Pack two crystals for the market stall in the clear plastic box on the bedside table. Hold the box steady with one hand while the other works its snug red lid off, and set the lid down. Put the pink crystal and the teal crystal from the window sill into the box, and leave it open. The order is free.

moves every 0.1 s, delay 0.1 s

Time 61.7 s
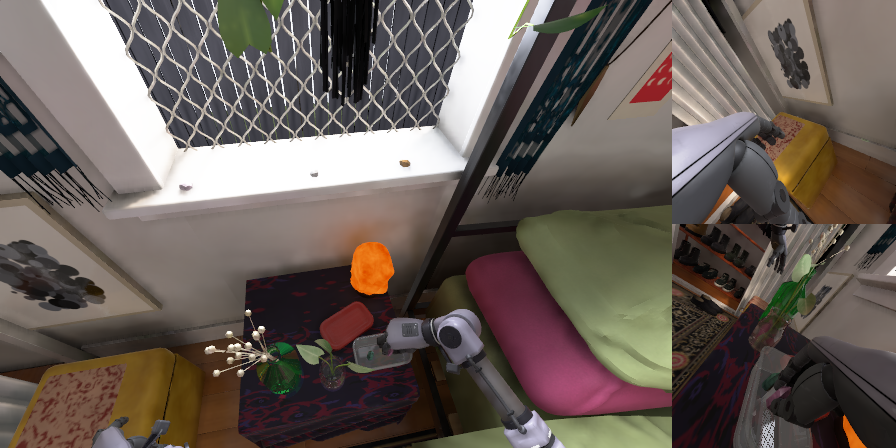C549 R535697308481598502402481510010t515532625i521557626m505557625r488543556l472540551e595647232 L399671260502598518595504470096t515516621i526391623m505390624r484391620l459394600e463654180 E479549

R500518501
R500509501
R500503500
hold
hold
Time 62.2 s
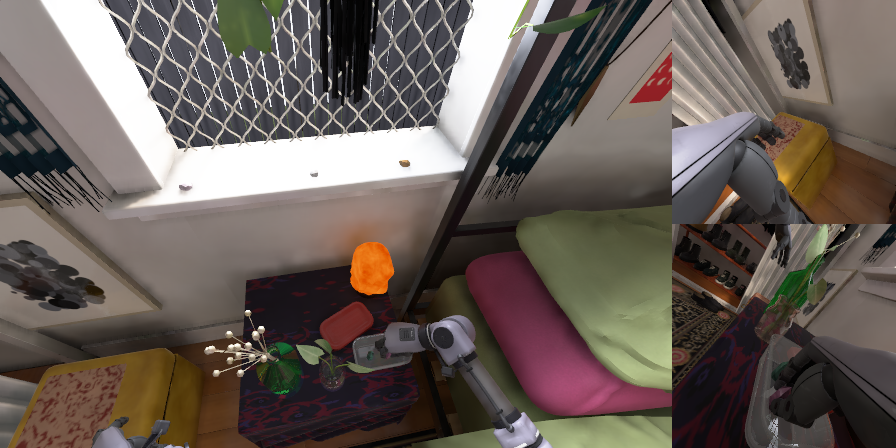C549 R535704308481598502402481510010t515532625i521557626m505557625r488543556l472540551e591648232 L399671260502598518595504470096t515516621i526391623m505390624r484391620l459394600e463654180 E479549

Rt501509498i500494498m500496498
Rt501500500i500499500m500499500
Rt500499500i500501500m500501500
hold
Rt500500499i500501500m500501500
Ri500501500m500501500
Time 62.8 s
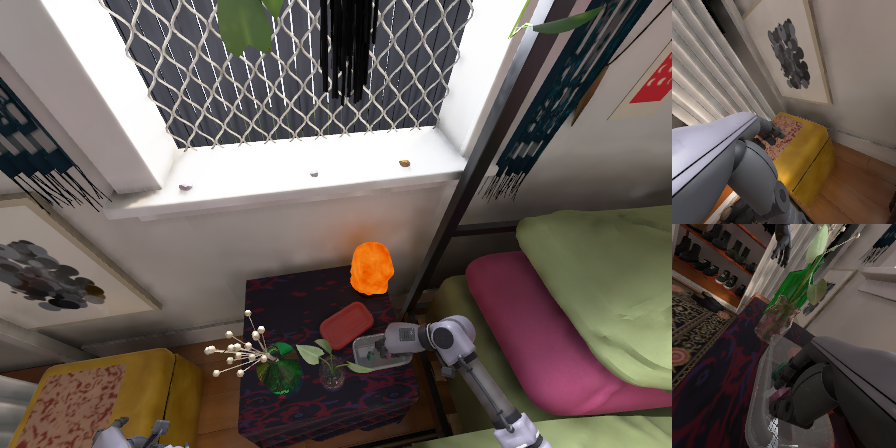C549 R535704308481598502402481510014t515530625i521559626m505559626r488543556l472540551e591648232 L399671260502598518595504470096t515516621i526391623m505390624r484391620l459394600e463654180 E479549

Rt500496500i501505500m500506500
Rt500492500i501511499m500511499r500498505l500499504
Rt500493500i501509499m500509500r500499505
Rt500498500m500504500r500500506l500499505
Ri500501500r500499505l500499505
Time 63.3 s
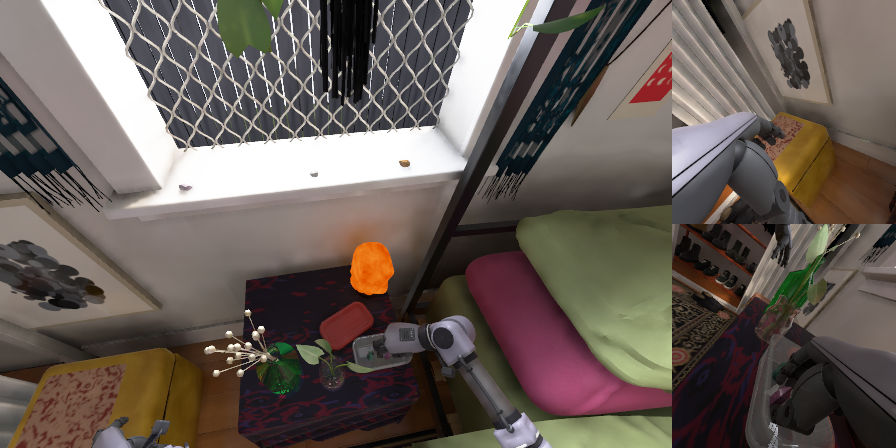C549 R535704308481598502402481510030t515523624i522568625m505569625r488541560l473539554e591648232 L399671260502598518595504470096t515516621i526391623m505390624r484391620l459394600e463654180 E479549

Rt500502500r500499505
Rr500499503
Rl500500501
R500494500
R500482500
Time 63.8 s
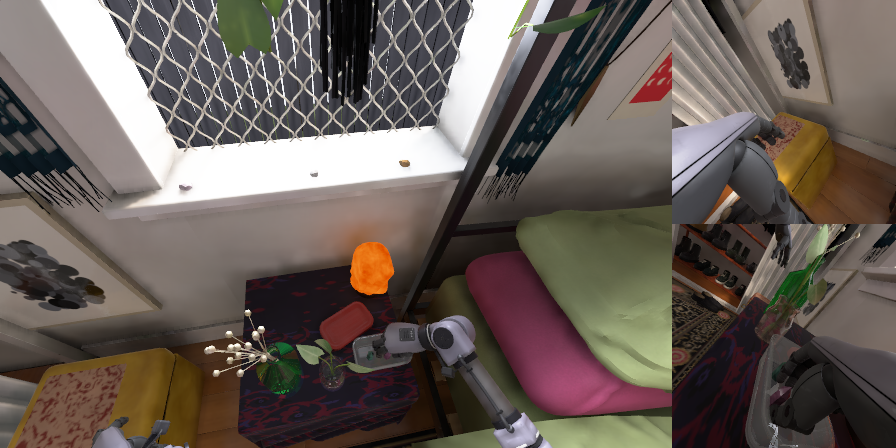C549 R535704308481598502402481510030t515525624i522569625m505569625r489540566l473538559e591648232 L399671260502598518595504470096t515516621i526391623m505390624r484391620l459394600e463654180 E479549

R500469500
R501458501
R500452501
R500448500
R500454500
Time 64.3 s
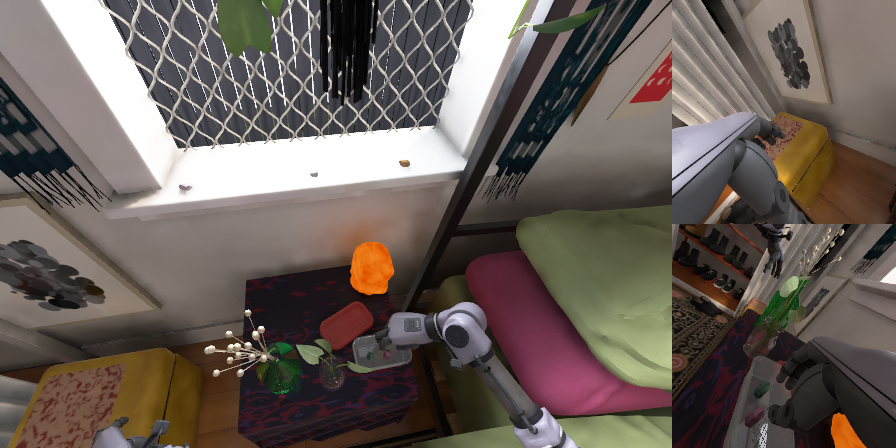C549 R535684308481598502402481510030t515525624i522569625m505569625r489540566l473538559e599645234 L399671260502598518595504470096t515516621i526391623m505390624r484391620l459394600e463654180 E479549

R500464500
R500478500
R499490500
hold
hold
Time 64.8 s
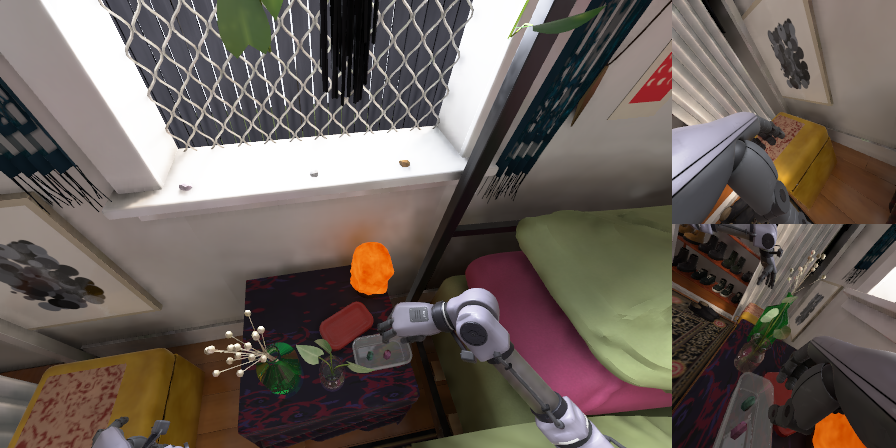C549 R535671308481598502402481510029t515525624i522569625m505569625r489540566l473538559e608639238 L399671260502598518595504470096t515516621i526391623m505390624r484391620l459394600e463654180 E479549

hold
hold
hold
hold
hold
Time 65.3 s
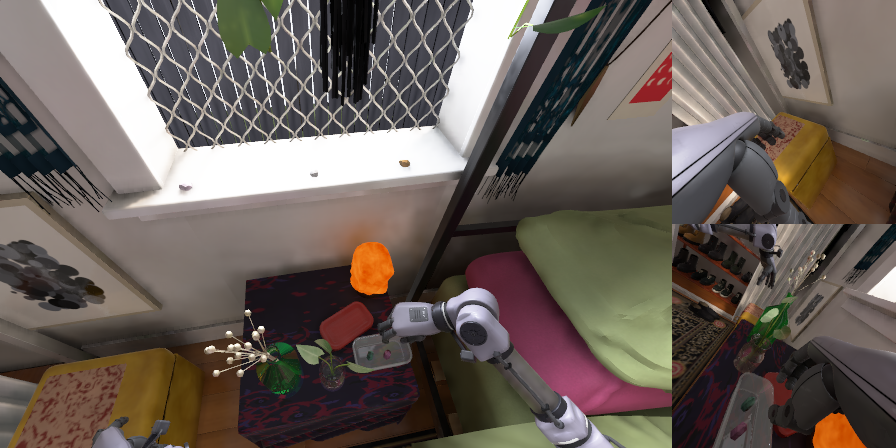C549 R535671308481598502402481510029t515525624i522569625m505569625r489540566l473538559e608639238 L399671260502598518595504470096t515516621i526391623m505390624r484391620l459394600e463654180 E479549

hold
hold
hold
hold
hold
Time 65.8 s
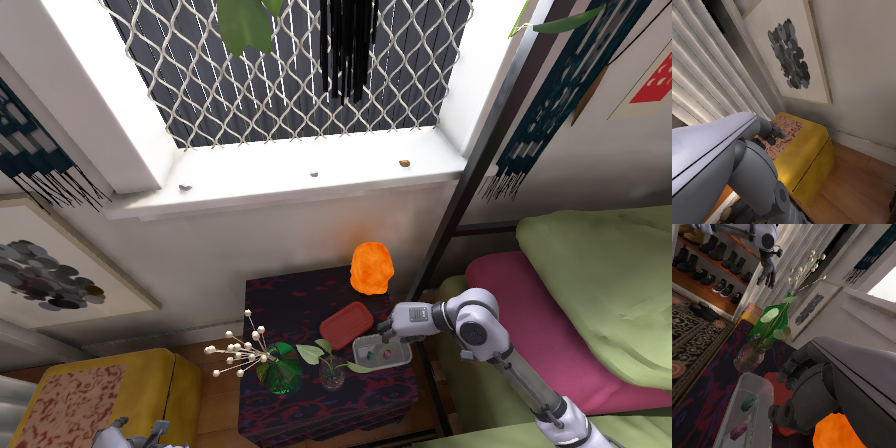C549 R535671308481598502402481510029t515525624i522569625m505569625r489540566l473538559e608639238 L399671260502598518595504470096t515516621i526391623m505390624r484391620l459394600e463654180 E479549

done
